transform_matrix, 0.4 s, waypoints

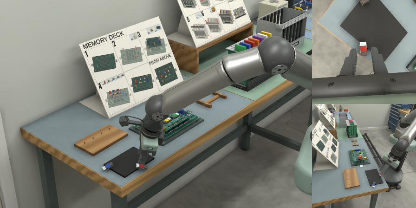R 596 307 59, 33 -14 -93, 42 -86 28, 26. Base. Camera -7 1537 1004, 36 -80 -48, -92 -40 -2
matrix: 0.843 0.423 0.333 0.596 0.488 -0.862 -0.138 0.307 0.228 0.279 -0.933 0.059; gripper: 0.026
base: 0.000 0.000 0.000

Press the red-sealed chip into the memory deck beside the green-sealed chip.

matrix: 0.842 0.421 0.336 0.596 0.486 -0.864 -0.134 0.307 0.234 0.276 -0.932 0.051
